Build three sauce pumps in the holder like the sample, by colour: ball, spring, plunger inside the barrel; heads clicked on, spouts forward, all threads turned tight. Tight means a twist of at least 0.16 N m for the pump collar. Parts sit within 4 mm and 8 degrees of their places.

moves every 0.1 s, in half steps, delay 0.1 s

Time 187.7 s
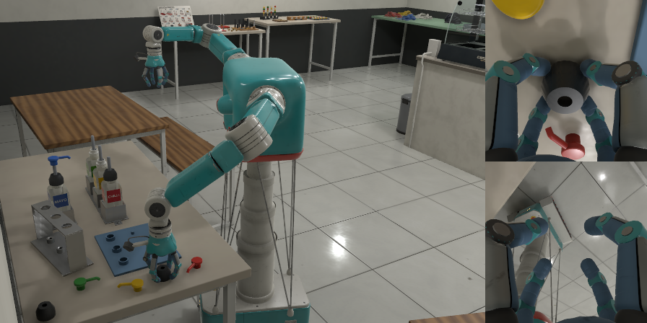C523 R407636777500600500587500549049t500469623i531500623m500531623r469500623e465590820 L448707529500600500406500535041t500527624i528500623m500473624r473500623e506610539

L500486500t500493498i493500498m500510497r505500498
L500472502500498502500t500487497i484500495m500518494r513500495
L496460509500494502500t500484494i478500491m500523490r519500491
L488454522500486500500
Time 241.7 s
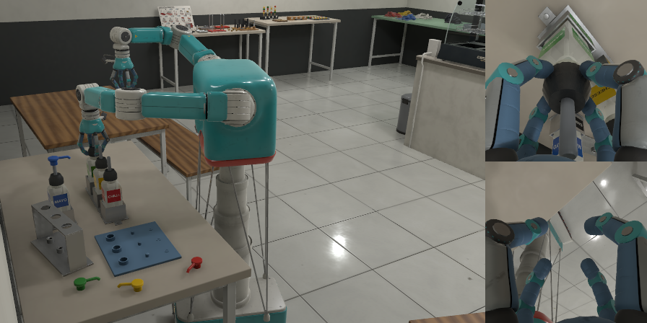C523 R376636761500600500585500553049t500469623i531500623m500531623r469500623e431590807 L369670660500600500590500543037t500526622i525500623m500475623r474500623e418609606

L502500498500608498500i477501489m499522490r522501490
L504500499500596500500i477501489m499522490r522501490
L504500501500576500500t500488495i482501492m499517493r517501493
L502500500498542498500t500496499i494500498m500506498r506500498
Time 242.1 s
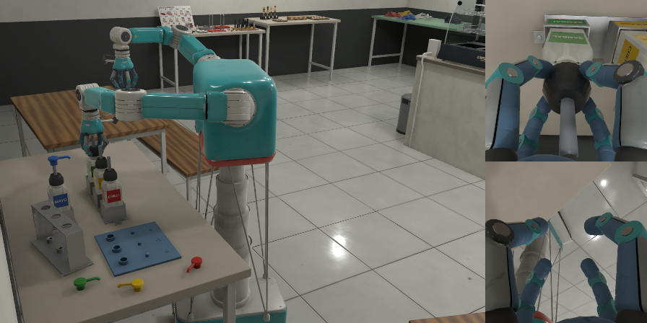C523 R376636761500600500585500553049t500469623i531500623m500531623r469500623e431590807 L369670660499600500595501467037t500526622i525500623m500475623r474500623e418610605

L502500500498510498500t500501500i501500500m500499500r499500500
L502498500500474500500t500502500i502500500m500498500r498500500
L502500498500444500500t500503500i503500500m500497500r497500500
L502500498500416500500t500504500i504500500m500496500r496500500
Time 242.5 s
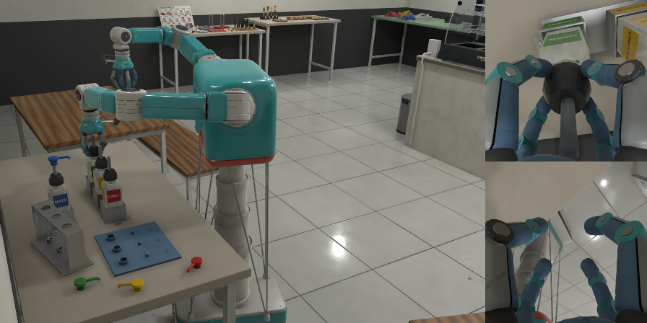C523 R376636761500600500585500553049t500469623i531500623m500531623r469500623e431590807 L369670660500600500591500458041t500528623i527500623m500473623r472500623e418610606

L502498500500398502500
L502496500500390502500t500501500i503500500m500497500
L502496500500390502500t500501500i503500500m500497500
L502496500500388502500r499500500
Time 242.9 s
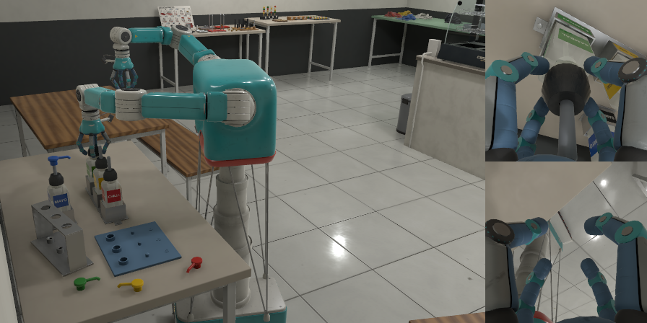C523 R376636761500600500585500553049t500469623i531500623m500531623r469500623e431590807 L369671660500600500596500527048t500531623i530500623m500469623r468500623e418610606

L502496500502388502500
L502496500502388502500t500501501
L500496500500388500500
L500496500500390500500
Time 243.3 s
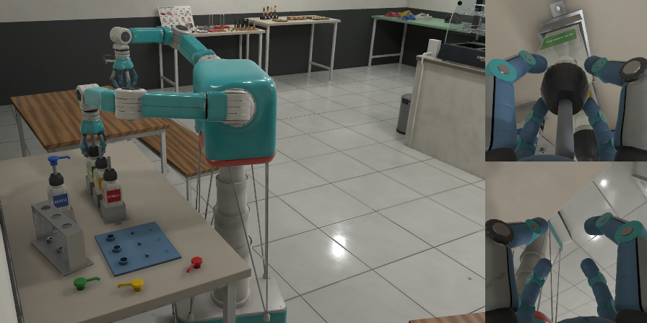C523 R376636761500600500585500553049t500469623i531500623m500531623r469500623e431590807 L369671660500600500545500589051t500532623i532500623m500467623r468500623e418609606

L502498500500390502500
L502498500500388502500
L502496500500388502500
L502496500502390502500
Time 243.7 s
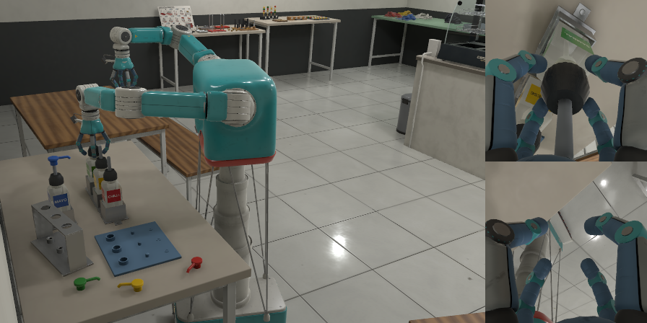C523 R376636761500600500585500553049t500469623i531500623m500531623r469500623e431590807 L369671660500600500465500594052t500532624i532500623m500467623r468500623e418608606

L502498500502388502500
L502498498500390500500
L502498500500390500500
L500496500500388502500
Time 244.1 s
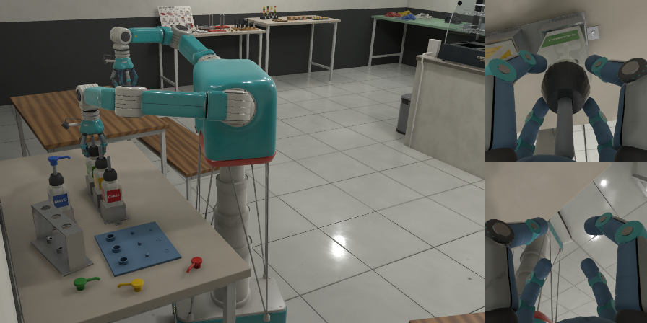C523 R376636761500600500585500553049t500469623i531500623m500531623r469500623e431590807 L369670660500600500407500538052t500532624i532500623m500467623r468500623e418607606

L502496500500388502500
L502496500500388500500
L502498500500388500500
L500498500500390502500
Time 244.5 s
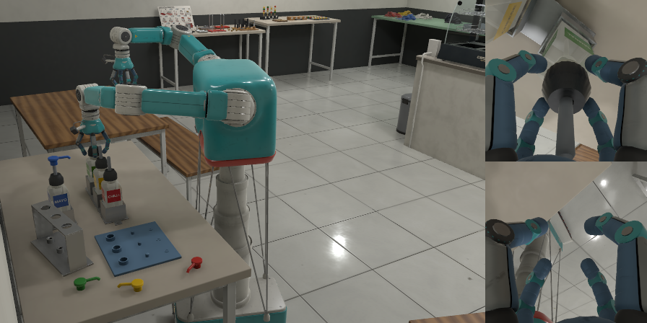C523 R376636761500600500585500553049t500469623i531500623m500531623r469500623e431590807 L369670660500600500410500457052t500532624i532500623m500467623r468500623e418606607

L502496500500388502500
L502496500502390502500
L500498500502392502500t500495500i496500500m500505500r504500500
L500498500500404500500t500494500i495500500m500506500r505500500
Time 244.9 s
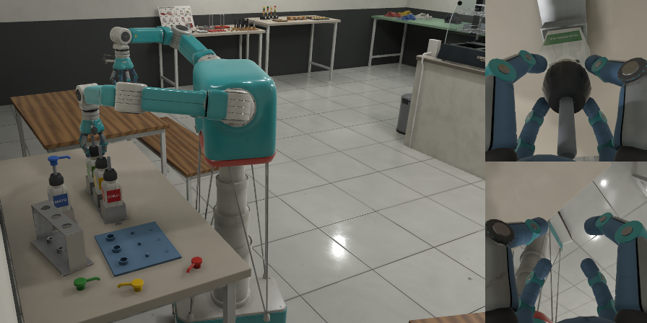C523 R376636761500600500585500553049t500469623i531500623m500531623r469500623e431590807 L369670660500600500470500405052t500532624i532500623m500467623r468500623e418605607

L502496500500424500500t500494500i495500500
L502496500500458500500t500494500i495500500m500506500r505500500
L502496500500484500500t500499500i495500500m500506500r505500500
L502498500i499500500m500501499
